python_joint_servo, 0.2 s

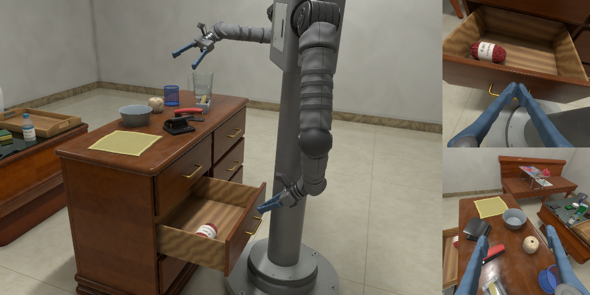R joints -43 63 40 122 113 -49 140, 461 -409 652, 70 50 -51, 68 -69 26, 124. L joints 6 32 -110 79 -46 -72 -36, 147 120 145, 68 -33 -65, -43 -90 1, 0. Camera 426 1413 956, -8 -92 -38, -100 7 2
right.servo_j([-0.748, 1.092, 0.706, 2.125, 1.975, -0.857, 2.443])
right.gripper.move(0.124)
left.servo_j([0.104, 0.553, -1.928, 1.377, -0.809, -1.259, -0.622])
left.gripper.move(0.000)

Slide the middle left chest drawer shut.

left.servo_j([0.159, 0.505, -1.923, 1.339, -0.761, -1.207, -0.652])
